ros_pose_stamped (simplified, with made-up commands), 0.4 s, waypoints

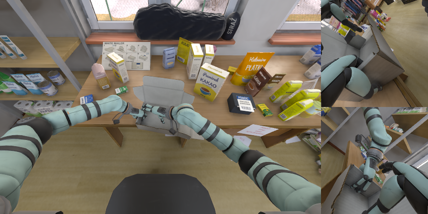R 455 43 859, 22 36 -91, 40 81 42, 81, tips 10 -27 93, 18 106 94, 3 106 95. L 484 117 776, 11 -6 -99, -3 100 -6, 3, tips 9 -28 102, 18 -42 105, 1 -46 105. Base. Head 0 48. Camera 114 0 1397, 60 0 -80, 0 -100 0
right_pose: {position: {x: 0.4546, y: 0.0431, z: 0.8588}, orientation: {x: 0.227, y: 0.950, z: 0.203, w: 0.066}}
right_gripper: {position: 0.0806}
right_thumb: {thumb_x: 0.0096, thumb_y: -0.0269, thumb_z: 0.0934}
right_index: {index_x: 0.0182, index_y: 0.1062, index_z: 0.0937}
right_middle: {middle_x: 0.0032, middle_y: 0.1059, middle_z: 0.0949}
left_pose: {position: {x: 0.4841, y: 0.1166, z: 0.7756}, orientation: {x: -0.016, y: 0.998, z: -0.030, w: 0.056}}
left_gripper: {position: 0.0031}
left_thumb: {thumb_x: 0.0093, thumb_y: -0.0283, thumb_z: 0.1025}
left_index: {index_x: 0.0178, index_y: -0.0417, index_z: 0.1048}
left_middle: {middle_x: 0.0008, middle_y: -0.0463, middle_z: 0.1048}
base: {forward: 0.0000, left: 0.0000, turn_left: 0.000}
head: {pan: 0.002, tilt: 0.839}

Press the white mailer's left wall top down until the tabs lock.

right_pose: {position: {x: 0.4705, y: 0.0071, z: 0.8462}, orientation: {x: 0.221, y: 0.968, z: 0.102, w: 0.056}}
right_thumb: {thumb_x: 0.0126, thumb_y: -0.0269, thumb_z: 0.0934}
right_index: {index_x: 0.0180, index_y: 0.1047, index_z: 0.0932}
right_middle: {middle_x: 0.0032, middle_y: 0.1056, middle_z: 0.0951}
left_pose: {position: {x: 0.4838, y: 0.1181, z: 0.7654}, orientation: {x: -0.017, y: 0.998, z: -0.027, w: 0.053}}
left_gripper: {position: 0.0000}
left_thumb: {thumb_x: 0.0176, thumb_y: -0.0614, thumb_z: 0.0849}
left_index: {index_x: 0.0154, index_y: -0.0180, index_z: 0.0896}
left_middle: {middle_x: 0.0039, middle_y: -0.0328, middle_z: 0.0974}
base: {forward: 0.0001, left: 0.0000, turn_left: 0.000}
